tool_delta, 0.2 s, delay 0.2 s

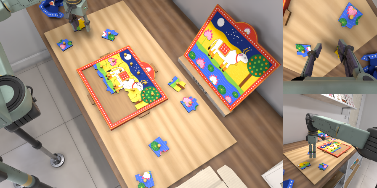R -273 864 817, 0 100 -1, -95 0 33, 50. Base. Camera 1764, 0 88 47, 100 0 0

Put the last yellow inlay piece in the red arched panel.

R450556499499499474500 B500500500
